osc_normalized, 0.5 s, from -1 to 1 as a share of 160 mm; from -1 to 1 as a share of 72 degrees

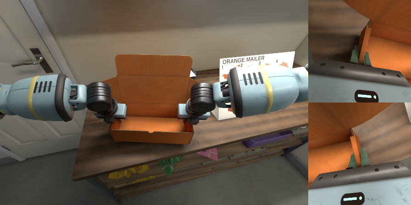R 539 -132 885, 34 -1 -94, -1 -100 0, 9. L 533 178 884, 34 0 -94, -1 -100 0, 9. Base. Camera 192 3 1322, 72 3 -69, 4 -100 0

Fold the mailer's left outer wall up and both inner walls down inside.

[0.316, -0.099, -0.004, 0.002, 0.002, 0.239, 1.00, -0.272, -0.211, -0.001, 0.003, -0.003, 0.242, 1.00, 0.000, 0.000, 0.000]
